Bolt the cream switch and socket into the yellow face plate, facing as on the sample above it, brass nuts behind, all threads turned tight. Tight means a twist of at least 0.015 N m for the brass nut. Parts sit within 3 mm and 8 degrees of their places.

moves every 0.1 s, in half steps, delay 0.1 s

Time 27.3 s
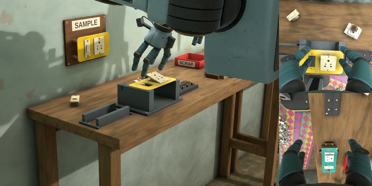C518 R565572621500600500421500561112t519434631i519566631m481566631r481434631e636519591 L499578565467592520552500585074t519545631i519455631m481454631r481545631e484512493

L344494487500448504500
L337498486500444504500
L334500485501444506500
L336506484501444506500
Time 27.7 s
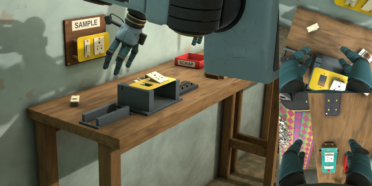C518 R564572622500600500421500561112t519434631i519566631m481566631r481434631e636519591 L473578563461592509524500597074t519545631i519455631m481454631r481545631e479512489

L340524485501444506500
L356542485501448506500
L388560488500458504500
L422560492500470504500
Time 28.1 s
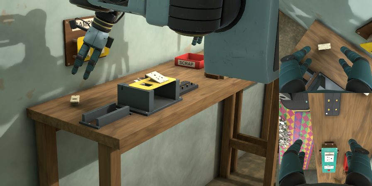C518 R564572621500600500421500561112t519434631i519566631m481566631r481434631e636519591 L452583560459591499499501600074t519545631i519455631m481454631r481545631e478517489

L458544499
hold
hold
hold
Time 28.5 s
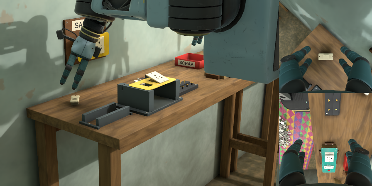C518 R565572621500600500421500561112t519434631i519566631m481566631r481434631e636519591 L447588559458591496492501600074t519545631i519455631m481454631r481545631e480521490

hold
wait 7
L500502504
hold
hold
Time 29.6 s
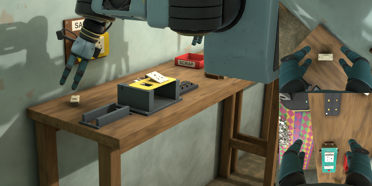C518 R564572621500600500421500561112t519434631i519566631m481566631r481434631e636519591 L447588560458591496492501600074t519545631i519455631m481454631r481545631e480521491

hold
L499540503
L495572502502498499500
L495582502
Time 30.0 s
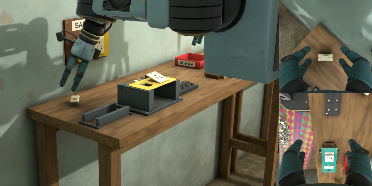C518 R565572621500600500421500561112t519434631i519566631m481566631r481434631e636519591 L446594560458591496492500600074t519545631i519455631m481454631r481545631e481524491

L497566503
L499542503
hold
hold
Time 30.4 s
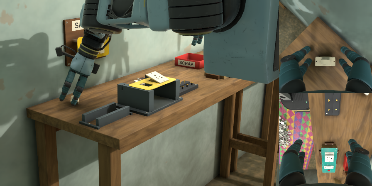C518 R564572622500600500421500561112t519434631i519566631m481566631r481434631e636519591 L446601559458591496491500600074t519545631i519455631m481454631r481545631e483529492

hold
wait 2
Lt500488500i500512500m500512500r500488500
hold
Lt500488500i500512500m500512500r500488500
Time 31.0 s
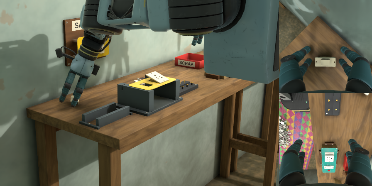C518 R564572621500600500421500561112t519434631i519566631m481566631r481434631e636519591 L446601559458591497491500600059t519537631i519462631m481461631r481539631e483529492

Lt500498500i500503500m500504500r500496500
Lt500495499i500508499m500509499r500491499
L502502504t500493498i500512498m500514498r500487498
Lt500492499i500513498m500514498r500486498
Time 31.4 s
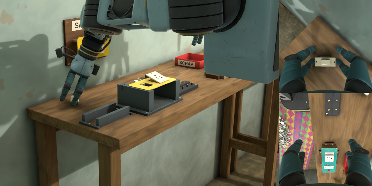C518 R564572621500600500421500561112t519434631i519566631m481566631r481434631e636519591 L446601559458591497491500600048t519532631i519468631m481465631r481535631e483529492

Lt500495499i500509498
Lt500504501i500494501m500504500r500496500
Lt500505501
L502494504m500505500r500495500
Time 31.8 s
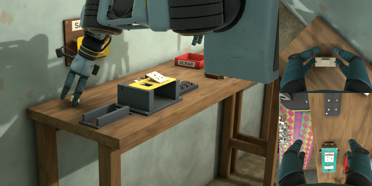C518 R564572621500600500421500561112t519434631i519566631m481566631r481434631e636519591 L446601560458591497491500600037t519528630i519475630m481465631r481535631e483529492

L502480504m500506500r500494500
L502460504500498500500m500507499r500493499
L503438503500494500500m500508499r500492499
L525420498498482501500
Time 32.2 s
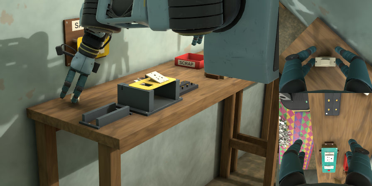C518 R564572622500600500421500561112t519434631i519566631m481566631r481434631e636519591 L446597560458591497491500600045t519531631i519469631m481465631r481535631e482526491

L560408491498464501500m500509499r500491499
L601414486498448501500m500510499
L632430482500438500500r500490499
L651456480498436501500m500511499r500489499e510468507
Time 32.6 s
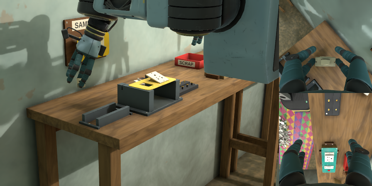C518 R564572621500600500421500561112t519434631i519566631m481566631r481434631e636519591 L456583558460591489472499596046t519531631i519469631m481466631r481535631e482518492

L658478477498434501500
L664496476498434501500m500512498r500488498
L667506477497434499500m500513498r500487498
L653508481497442499500
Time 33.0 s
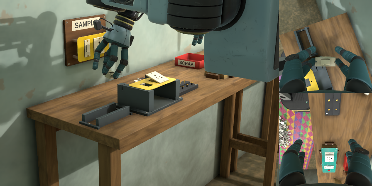C518 R565572621500600500421500561112t519434631i519566631m481566631r481434631e636518591 L484580553467591474436499577046t519531631i519469631m481466631r481534632e488517497

L631508484497454499500m500514498r500486498
L594506490497470499500
L555506496m500515497r500485497
L526504500499492498500
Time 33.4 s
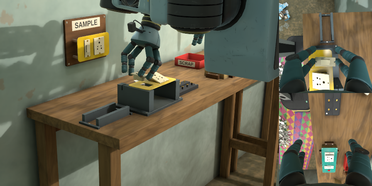C518 R565572622500600500421500561112t519434631i519566631m481566631r481434631e636518591 L500580550473591467422499563046t519531631i519469631m481466632r481534632e494519500

Lm500516497r500484497
hold
Lm500517497r500483497
Lr500483496
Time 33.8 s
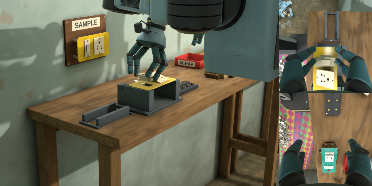C518 R565572621500600500421500561112t519434631i519566631m481566631r481434631e636518591 L502580550474591467421500561046t519531631i519469631m481466631r481534631e494519500

Lm500518496r500482496
Lm500519496
Lr500481496
Lm500520496
hold
Lm500521495r500480495
Lr500479495
Lm500522495
L502506504
L501510502501498502500m500523495r500478495
L501512502m500523494
L501514502r500477495
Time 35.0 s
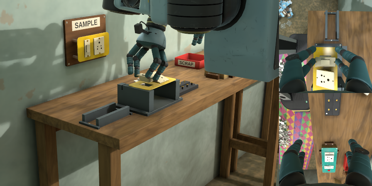C518 R565572621500600500421500561112t519434631i519566631m481566631r481434631e636518591 L502581550474591467421500561046t519531631i519469631m481466631r481534631e494519500

L502516504m500524494
L502518504r500476494
L502518504m500525494
L502514504r500475494
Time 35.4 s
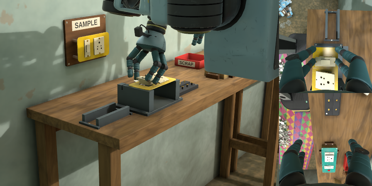C518 R565572622500600500421500561112t519434631i519566631m481566631r481434631e636518591 L502584550474591467420499561046t519531631i519469631m481466631r481534631e494521500

L502512504m500526493
hold
Lr500474493
Lm500527493r500473493
hold
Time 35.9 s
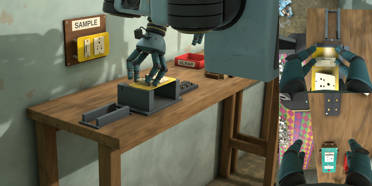C518 R565572621500600500421500561112t519434631i519566631m481566631r481434631e636518591 L502585550474591467421500561046t519531631i519469631m481467631r481534631e494521500

Lm500528492
Lr500472492
hold
Lm500529492r500471492
L502504505
Lr500470492
Lm500530491
L502504505r500469491
Lm500531491
hold
Lr500468491
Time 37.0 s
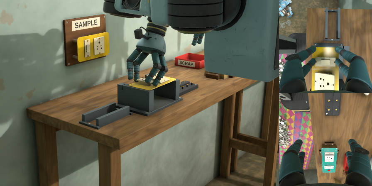C518 R565572621500600500421500561112t519434631i519566631m481566631r481434631e636518591 L502585550474591467421500561046t519531631i519469631m481467631r481534631e494521500

Lm500532490r500468490
Lr500467490
Lt500503500i500497500m500530491r500470491
Lt500511500i500489500m500522495r500478495
Lm500520495r500479495
Lm500519496r500481496
Lm500517496r500482496
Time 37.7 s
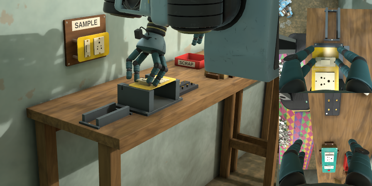C518 R564572621500600500421500561112t519434631i519566631m481566631r481434631e636518591 L502585550474591467421500561065t519541631i519460631m481466631r481534631e494521500

Lm500516497r500483497
Lm500514497r500485497
Lm500513498r500486497
Lm500511498r500488497
Lm500510498r500489498
Lm500508499r500491498
Lm500507499r500492499
Lm500505499r500493499
Lm500504500r500495500
Lm500502500r500496500
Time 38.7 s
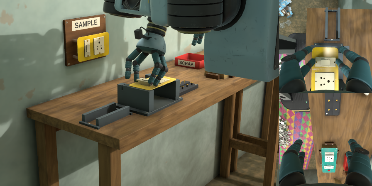C518 R565572621500600500421500561112t519434631i519566631m481566631r481434631e636518591 L502585550474591467421500561067t519542631i519458631m481465631r481535631e494521500

Lm500501500r500497500
Lm500500501r500499500
Lm500498500r500499500
Lm500497500r500501500
Lm500496500r500502500
Lm500496500r500504500
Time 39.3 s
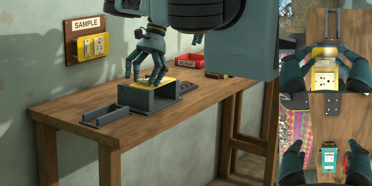C518 R565572621500600500421500561112t519434631i519566631m481566631r481434631e636518591 L502585550474591467421500561067t519542631i519458631m481463631r481536631e494521500

Lm500496501r500505500
Lm500495501r500505500
hold
Lm500496500
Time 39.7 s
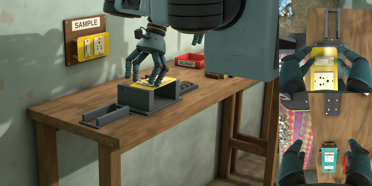C518 R565572621500600500421500561112t519434631i519566631m481566631r481434631e636518591 L502585550474591467421500561067t519542631i519458631m481459631r481540631e494521500

L502496504
L502486505r500501500
L515478520m500499500
L527478532m500501500
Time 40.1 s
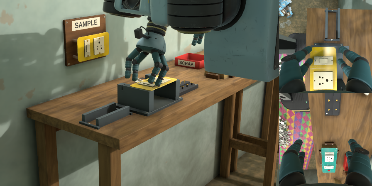C518 R564572622500600500421500561112t519434631i519566631m481566631r481434631e636518591 L502583550474591467420499561067t519542631i519458631m481457631r481541631e495520501

L527486532
L521494523
L510500513
hold
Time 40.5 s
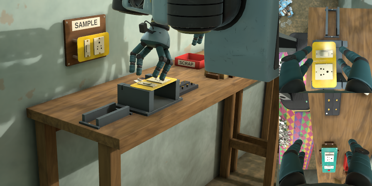C518 R565572622500600500421500561112t519434631i519566631m481566631r481434631e636518591 L506581554474591467420499561067t519542631i519458631m481457631r481542631e500520503

hold
hold
hold
hold
hold
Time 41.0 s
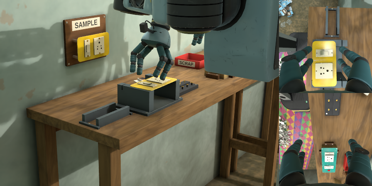C518 R564572621500600500421500561112t519434631i519566631m481566631r481434631e636518591 L506581554474591467421499561067t519542631i519458631m481457631r481542631e500520503

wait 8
R467542484t500508500i500492500m500492500r500508500 L502490505t500504500i500496500m500497500r500504500
R431580467t500512500i500488500m500488500r500512500 L502474505
R403610453t500511500 L499450503
R396616447t500511499i500489499m500489499r500511499e394494546 L492430492503502497500e443444470
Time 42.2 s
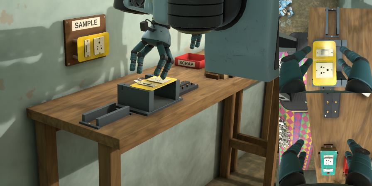C518 R556582618501600500421500561095t519445631i519556632m481556632r481444632e629518595 L506577554474591467421499561074t519545631i519455631m481455631r481545631e499518503

R409604451t500511500i500489500m500489500r500511500 L471430458507502495500e399420435
R429582461t500511495i500489497m500489497r500511497 L449440418511500491500e361412397
R456552474t500513488i500488490m500488490r500512490 L428462381512500488500e341428360
Rt500517483i500486486m500486486r500514486 L418482361513500485500
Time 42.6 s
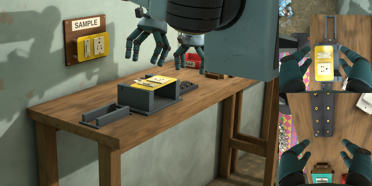C518 R544595612501600500421501561073t519456629i519545630m481545630r481455630e616518599 L500568546476593472421498562075t519546631i519455631m481455631r481545631e484506492

R493512494t500514484i500484483m500484483r500516483 L413494355513500485500
Rt500511489i500487487m500487487r500513487 L413500355511500486500
Rt500508493i500490490m500490490r500510490 L413502355512500488500
Rt500509497i500492494m500492494r500508494 L413504355512500488500
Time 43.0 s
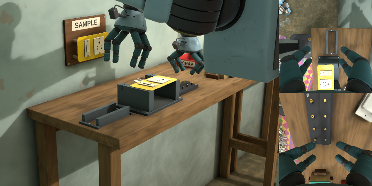C518 R542597610500600500421500561039t519473611i519529614m481529614r481471614e616518600 L486566524483597480421499562075t519546631i519455631m481455631r481545631e465503466

Rt500510498i500492496m500492496r500508496 L412504353514498487500
Rt500505499i500491498m500491498r500509498 L412506353513498485500
Rt500505500i500494499m500494499r500506499 L412506353513500485500
Ri500495500m500495500r500505500 L412506353512500488500
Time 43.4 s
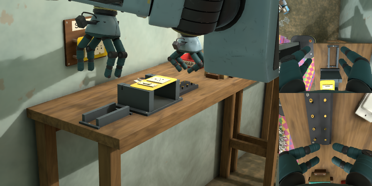C518 R542597610500600500421500561021t519482609i519520609m481520609r481480609e616518600 L471566501491599489421499562075t519546631i519455631m481455631r481545631e459506433

Rt500502500i500498499m500498499r500502499 L413504357512500488500
Rt500505497i500492496m500492496r500508496 L418504363511500491500
Rt500502499i500497499m500497499r500503499 L432504385509500492500
Rt500504498i500494497m500494497r500506497 L448504411506500493500
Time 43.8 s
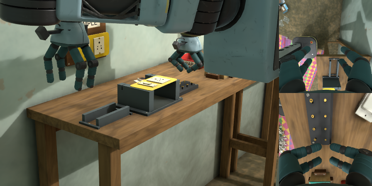C518 R542597610500600500421500561012t519486608i519514607m481514607r481486607e616518600 L457567478498600497421500562075t519546631i519455631m481455631r481545631e467513405

Rt500498502i500502502m500502502r500498502 L470504446505500496500
hold
L496502491500500500500
hold
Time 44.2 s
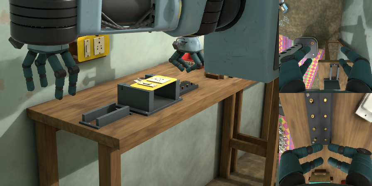C518 R542597610500600500421500561012t519486609i519514608m481514608r481486608e616518600 L451567469500600500421500562075t519546631i519455631m481455631r481545631e472515399

hold
hold
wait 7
R503520501
R503536501
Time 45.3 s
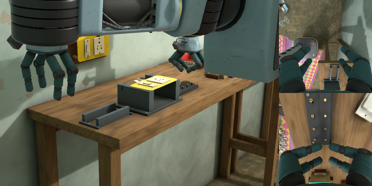C518 R542598610500600500421500561013t519485609i519515609m481515609r481485609e615518600 L451567469500600500421500562075t519546631i519455631m481455631r481545631e472515399

R501540502
R501534502
R503526501
R503520501
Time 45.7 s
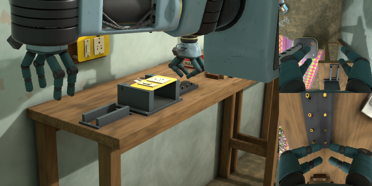C518 R542603610500600500421500561013t519485609i519515609m481515609r481485609e614520600 L451567469500600500421500562075t519546631i519455631m481455631r481545631e472515399

R503514501
hold
hold
hold
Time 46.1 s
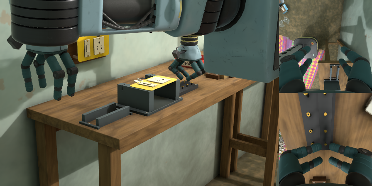C518 R542604610500600500421500561013t519485609i519515609m481515609r481485609e613520600 L451567469500600500421500562075t519546631i519455631m481455631r481545631e472515399

hold
Rt500505500i500495500m500495500r500505500
hold
Rt500505500
Rt500505500i500495500m500495500r500505500
Rt500505500i500495500m500495500r500505500
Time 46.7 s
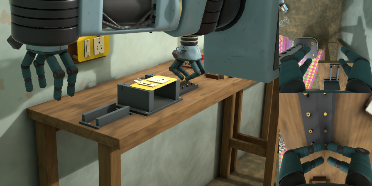C518 R542604610500600500421500561003t519491609i519510609m481510609r481490609e613520600 L451567469500600500421500562075t519546631i519455631m481455631r481545631e472515399

Rt500505499i500495500m500495500r500505500
Rt500501500i500499500m500499500r500501500
Rt500502498i500497498m500498498r500502498
R501498502m500498498r500502498
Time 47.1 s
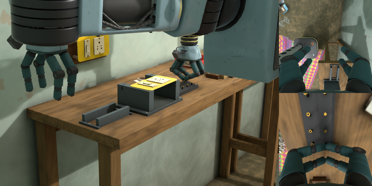C518 R542604610500600500421500561000t519494609i519507609m481507609r481493609e613520600 L451567469500600500421500562075t519546631i519455631m481455631r481545631e472515399

R501490502
R503476501t500502499
R502460499m500498499r500502499
R490444487
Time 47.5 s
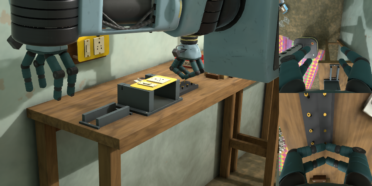C518 R542601610500600500421500561000t519494609i519507609m481507608r481493608e615519600 L451567469500600500421500562075t519546631i519455631m481455631r481545631e472515399

R470430461
R449426433
R429432409500502500500t500501499i500498499e424470511
R418446392e400466511
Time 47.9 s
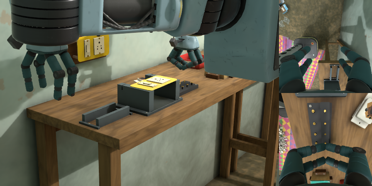C518 R535590601500600500421500561000t519494609i519507609m481507608r481493608e612517600 L451567469500600500421500562075t519546631i519455631m481455631r481545631e472515399

R413462381
R413478376 L505500502
R416490377
R426502390i500499499
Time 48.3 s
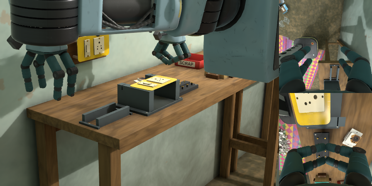C518 R522584585500600501422500562000t519494609i519507609m481507608r481493608e596513601 L451567469500600500421500562075t519546631i519455631m481455631r481545631e472515399

R441510415t500501499
R462514443
L503500503
hold
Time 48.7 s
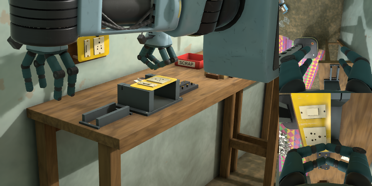C518 R512585571500600501421500562000t519494609i519507609m481507608r481493608e585514600 L451567469500600500421500562075t519546631i519455631m481455631r481545631e472515399

hold
hold
R501502502
hold
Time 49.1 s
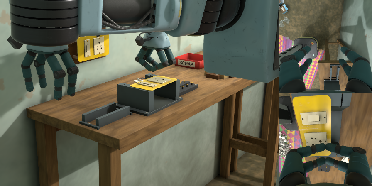C518 R512586570500600500421500562000t519494609i519507609m481507608r481493608e585514600 L451567469500600500421500562075t519546631i519455631m481455631r481545631e472515399

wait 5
R505500502
hold
hold
hold
hold
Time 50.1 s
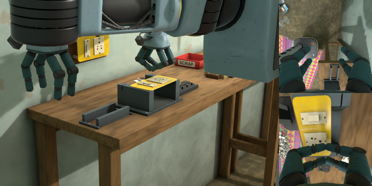C518 R512586570500600500421500562000t519494609i519507609m481507608r481493608e585514600 L451567469500600500421500562075t519546631i519455631m481455631r481545631e472515399

Rt500498500i500501500m500501500r500499500
Rt500493500i500506500m500505500r500495500
Rt500490500i500508500m500508500r500492500
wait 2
Rt500499500
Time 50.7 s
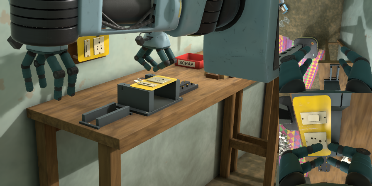C518 R512586570500600500421500562013t519485609i519514609m481513608r481487608e585514600 L451567469500600500421500562075t519546631i519455631m481455631r481545631e472515399

R508502509
R516502517
R529502536
R544500555
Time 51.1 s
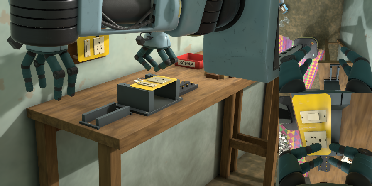C518 R513586573500600500421500562015t519484609i519515609m481515609r481485609e587514600 L451567469500600500421500562075t519546631i519455631m481455631r481545631e472515399

R566498587e555492506
R586498611e579492505
R597500628
R602506634
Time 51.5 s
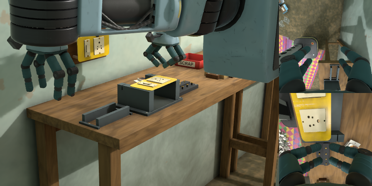C518 R525585588499600500421499562015t519484609i519515609m481515609r481485609e603514601 L451567469500600500421500562075t519546631i519455631m481455631r481545631e472515399

R597538626
R586568611
R565586583
R545582557
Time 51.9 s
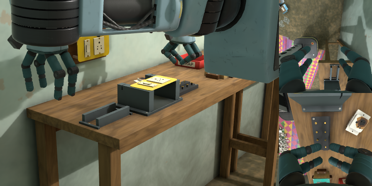C518 R538591605499600500422500562015t519484609i519515609m481515609r481485609e615518600 L451567469500600500421500562075t519546631i519455631m481455631r481545631e472515398

R527558532
hold
hold
R503506503
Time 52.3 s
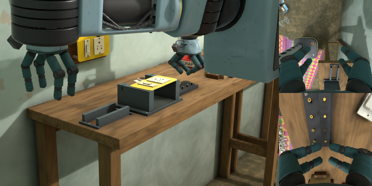C518 R542600610500600500421500562015t519484609i519515609m481515609r481485609e615519600 L451567469500600500421500562075t519546631i519455631m481455631r481545631e472515398

hold
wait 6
R500504500
hold
hold
